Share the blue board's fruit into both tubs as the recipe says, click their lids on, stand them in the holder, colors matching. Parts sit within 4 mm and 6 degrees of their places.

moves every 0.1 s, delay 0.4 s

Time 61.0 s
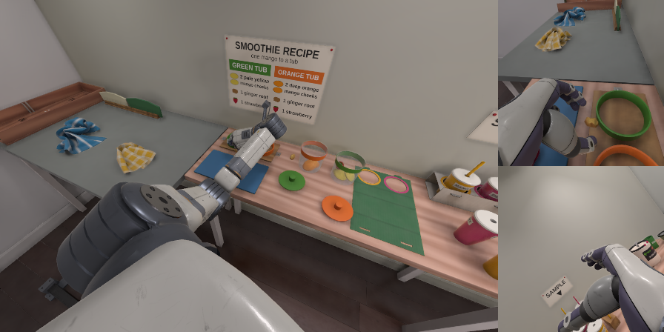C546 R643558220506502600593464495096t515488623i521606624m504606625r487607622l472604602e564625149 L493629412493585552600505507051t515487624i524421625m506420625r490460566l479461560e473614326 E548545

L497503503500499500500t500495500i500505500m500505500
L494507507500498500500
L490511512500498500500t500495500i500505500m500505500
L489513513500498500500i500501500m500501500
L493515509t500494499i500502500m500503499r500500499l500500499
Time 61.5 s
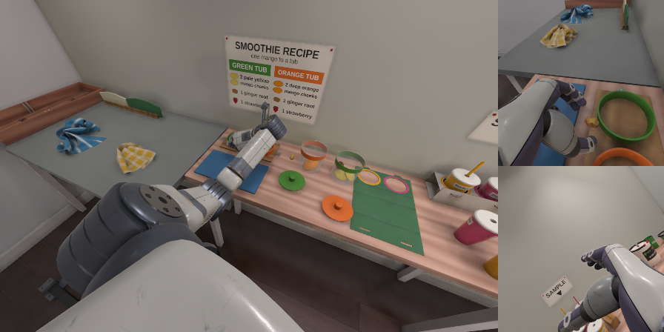C546 R643558220506502600593464495096t515488623i521606624m504606625r487607622l472604602e564625149 L493630412491585552599504511051t515487624i524421625m506420625r490460566l479461560e475614326 E548545

L497517504500499500500t500499500i500501500m500501500r500500501l501500500
L500515500t500495499i500503500m500503500r500500499l500500499
L500511500t500502500i500500501m500499500r500500501l500500501
L500506500i500499500m500499500
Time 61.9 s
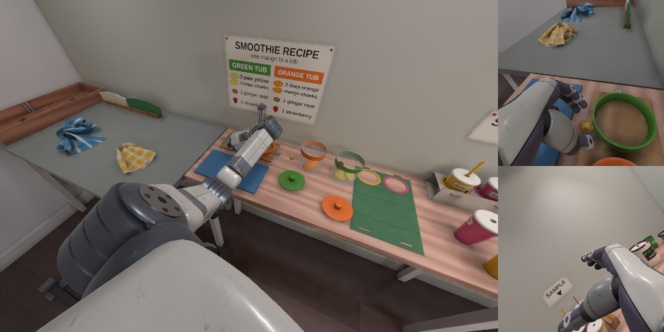C546 R643558220506502600593464495096t515488623i521606624m504606625r487607622l472604602e564625149 L489634416489585552599504514041t515481624i524426625m506426625r490460566l479461560e475613327 E548545

hold
hold
hold
L500501500t500496500i500504500m500504500
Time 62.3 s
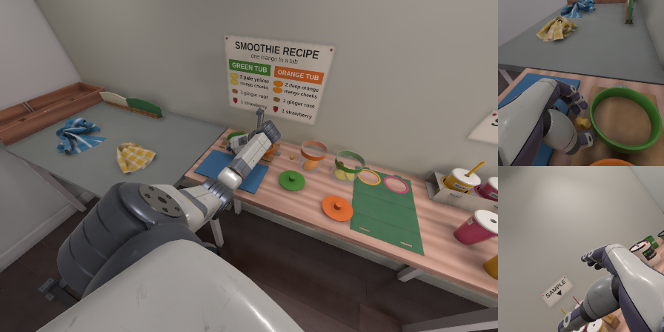C546 R643558220506502600593464495096t515488623i521606624m504606625r487607622l472604602e564625149 L488640417489585552599504515035t515478624i524428625m506428625r490460565l479461559e475613327 E548545

hold
Li500504500m500504500
Lt500497500i500504500m500504500
Lt499497500i500504500m500504500
Li500504500m500504500
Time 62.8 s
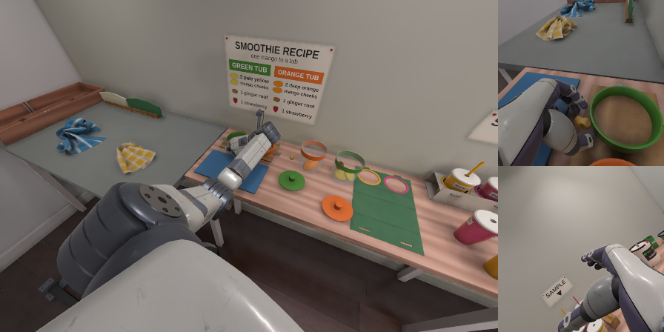C546 R643558220506502600593464495096t515488623i521606624m504606625r487607622l472604602e564625149 L488641417489585552599504515037t515480624i524427625m506427625r490460566l478461560e475613327 E548545

Lt500497500i500504500m500504500
Lt500499500i500504500m500499500
Lt500501500i500504500m500499500
L500500500i500504500
